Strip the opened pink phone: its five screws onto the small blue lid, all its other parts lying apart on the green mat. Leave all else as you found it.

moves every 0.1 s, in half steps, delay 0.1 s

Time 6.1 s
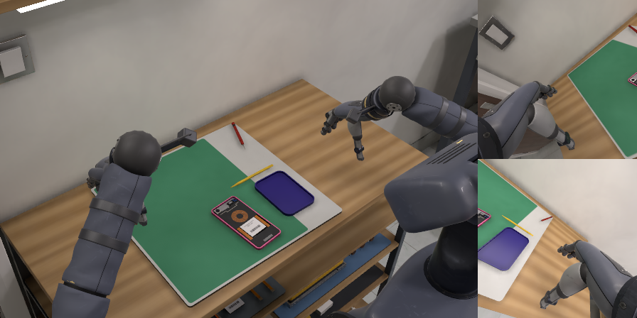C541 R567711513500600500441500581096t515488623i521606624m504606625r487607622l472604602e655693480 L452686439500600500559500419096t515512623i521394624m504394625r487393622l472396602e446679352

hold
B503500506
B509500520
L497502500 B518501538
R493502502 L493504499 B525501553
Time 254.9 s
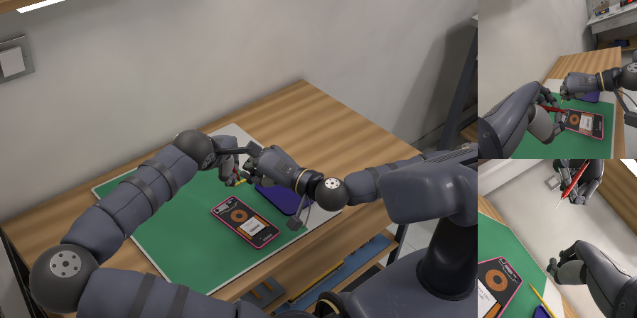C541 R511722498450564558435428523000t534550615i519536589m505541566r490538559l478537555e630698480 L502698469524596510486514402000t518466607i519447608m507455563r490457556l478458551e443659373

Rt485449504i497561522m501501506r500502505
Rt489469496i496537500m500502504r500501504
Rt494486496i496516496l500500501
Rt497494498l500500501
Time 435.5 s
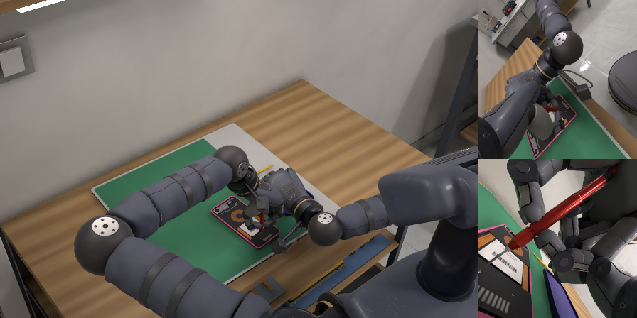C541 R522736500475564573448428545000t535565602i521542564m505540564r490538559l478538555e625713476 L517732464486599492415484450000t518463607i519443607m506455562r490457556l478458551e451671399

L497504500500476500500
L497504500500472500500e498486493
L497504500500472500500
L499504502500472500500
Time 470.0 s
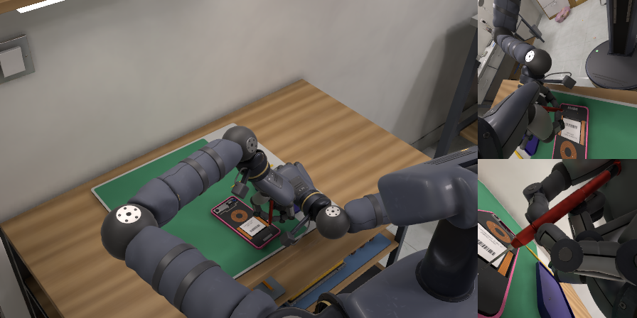C541 R527736505475564573448428545000t535565602i521542564m505540564r490538559l478538555e631712476 L523732469486599507402485512000t518463606i519443608m506455563r490457556l478458551e459677410

L500502500500494500500
L500502500500492500500e497490495
L500500500500492500500e497488495
L500498500500494500500e498498499
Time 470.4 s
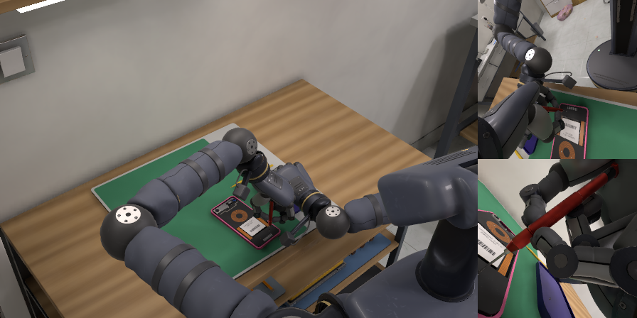C541 R527736505475564573448428545000t535565602i521542564m505540564r490538559l478538555e631712476 L523733469486599506402485509000t518463606i519443608m506455563r490457556l478458551e458676410

L500500500500496500500
hold
hold
L500498500
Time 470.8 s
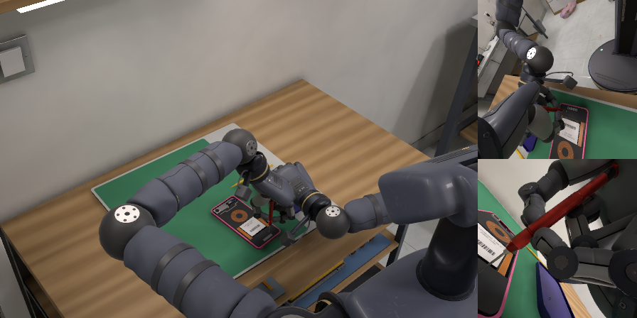C541 R527736505475564573448428545000t535565602i521542564m505540564r490538559l478538555e631712476 L523733469485599506401485506000t518463606i519443608m506455563r490457556l478458551e458676409

hold
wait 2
L500500500500498500500
L500500500500496500500
L500500500500494500500
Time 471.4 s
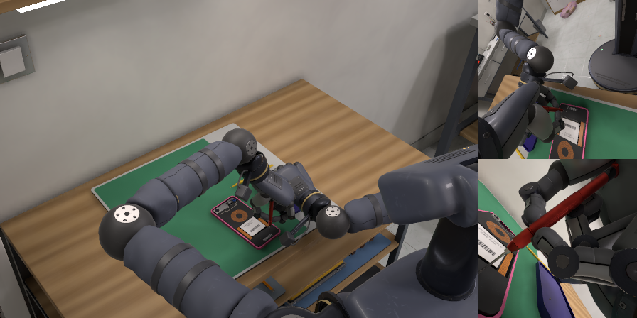C541 R527736505475564573448428545000t535565602i521542564m505540564r490538559l478538555e631712476 L523732469485599506401485505000t518463606i519443608m506455563r490457556l478458551e458676409

L500500500500494500500
L500502500500492500500
L500502500500492500500
L500502500500490500500
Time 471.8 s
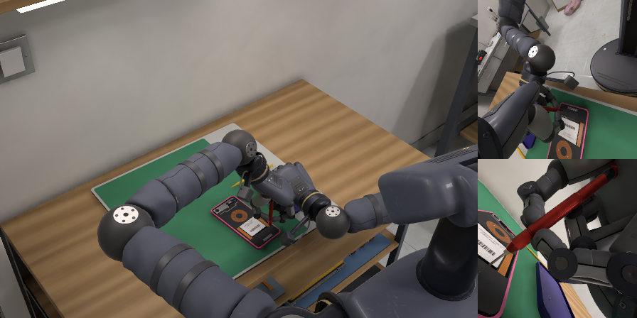C541 R527736505475564573448428545000t535565602i521542564m505540564r490538559l478538555e631712476 L523733469485599505401485500000t518463606i519443608m506455563r490457556l478458551e457676409

L500502500500488500500
L498504499500488500500
L497504500500488500500
L497504500500484500500
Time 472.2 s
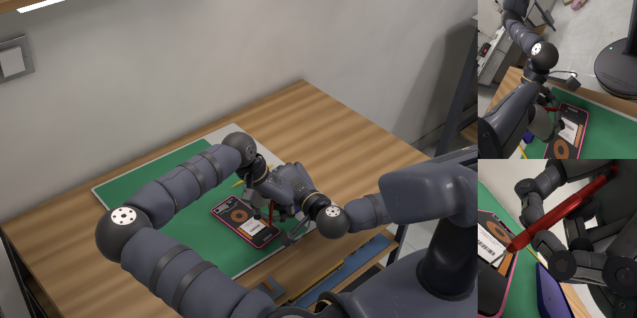C541 R527736505475564573448428545000t535565602i521542564m505540564r490538559l478538555e631712476 L523733469485599504401485492000t518463606i519443607m506455562r490457556l478458551e457675408

L500504500500482500500
L497504500500480500500
L497504500499478502500e495484491
L498504499499476502500
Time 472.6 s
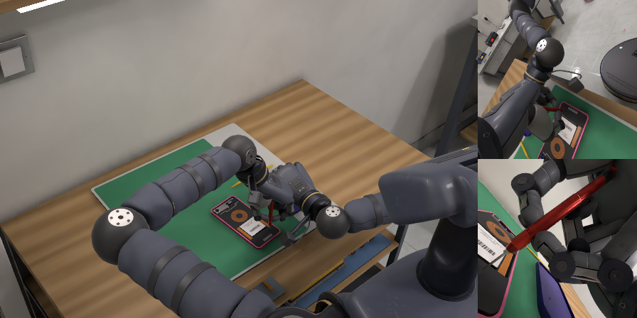C541 R527736505475564573448428545000t535565602i521542564m505540564r490538559l478538555e631712476 L523733469485599502403485479000t518463606i519443607m506455562r490457556l478458551e456675406

L498504499500476500500
L497504500500476500500
L497504500500476500500
L498504499500480500500
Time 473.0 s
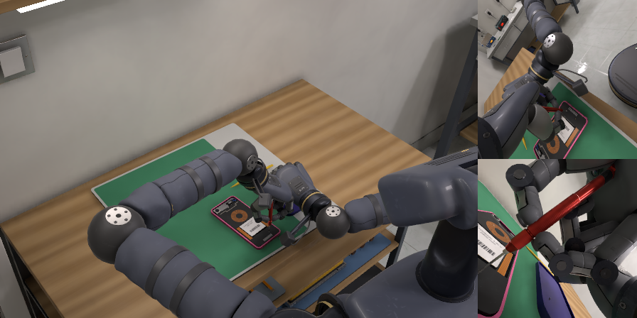C541 R527736505475564573448428545000t535565602i521542564m505540564r490538559l478538555e631712476 L522733469484599499409485462000t518464606i519443607m506455562r490457556l478458551e455672405

L498504499500488500500
hold
L500504500499498502500
hold
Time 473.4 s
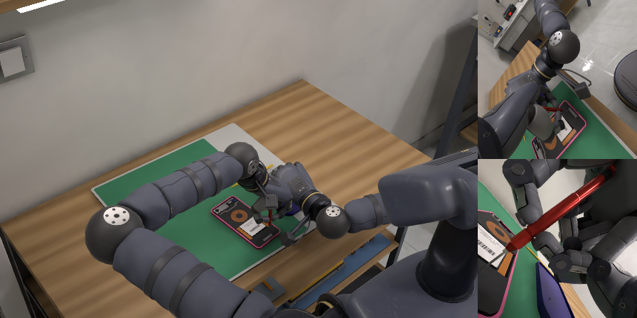C541 R527736505475564573448428545000t535565602i521542564m505540564r490538559l478538555e631712476 L522733469485599498413485453000t518464606i519443607m506455562r490457556l478458551e454671404

hold
hold
hold
L497504500500494500500
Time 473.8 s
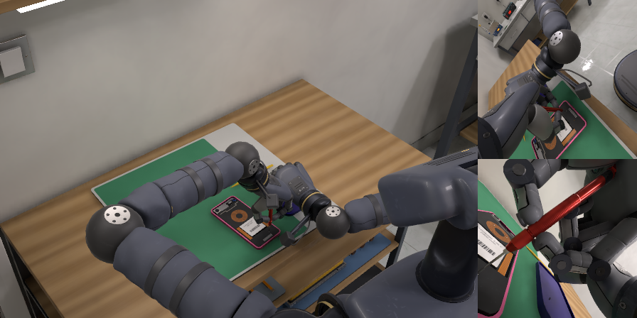C541 R527736505475564573448428545000t535565602i521542564m505540564r490538559l478538555e631712476 L522733469484599497413485453000t518464606i519443607m506455562r490457556l478458551e454670404

L497504500500488500500
L498504499500480500500
R500500500 L498504499500474500500
L498504499500472500500
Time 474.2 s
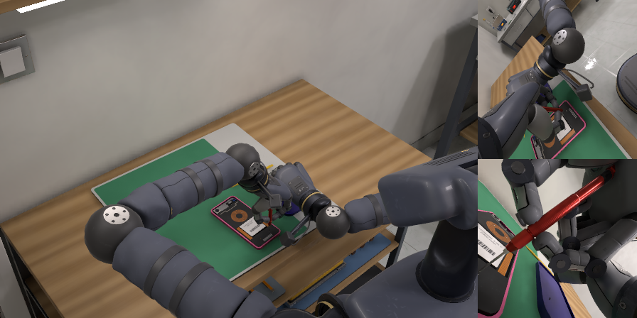C541 R527736505475564573448428545000t535565602i521542564m505540564r490538559l478538555e631712476 L522733469485599496418485445000t518464606i519443607m506455562r490457556l478458551e454670403

L498504499500472500500e503484500
L498504499499472502500
L498504499499472502500
L498504499500472500500
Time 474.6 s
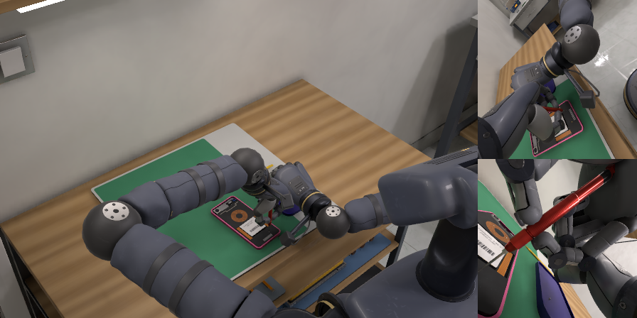C541 R527736505475564573448428545000t535565602i521542564m505540564r490538559l478538555e631712476 L522733469486599493431485429000t518464606i519443607m506455562r490457556l478458551e454666403

L498504499500472500500
L498504499500472500500
L498504499499472502500
L498504499499472502500
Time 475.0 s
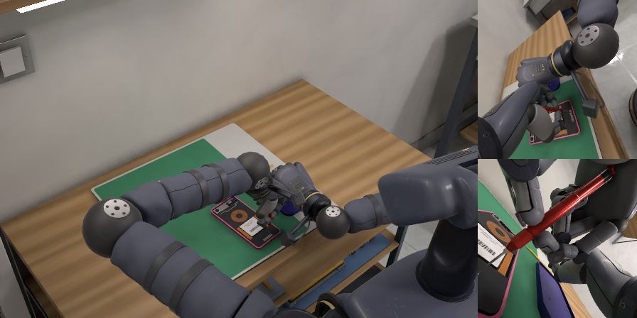C541 R527736505475564573448428545000t535565602i521542564m505540564r490538559l478538555e631712476 L522733469488599490447485416000t518464606i519443607m506455562r490457556l478458551e454665403

L498504499500472500500e508490506
L498504499500472500500
L498504499499472502500
L498504499499470502500
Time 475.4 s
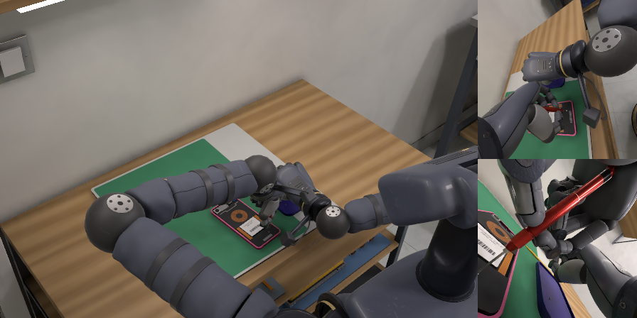C541 R527736505475564573448428545000t535565602i521542564m505540564r490538559l478538555e631712476 L522733468491599488466485407000t518464606i519443607m506455562r490457556l478458551e456663403

L500504500500470500500
L500504500500472500500
L498504499499474502500
L498502499499478502500
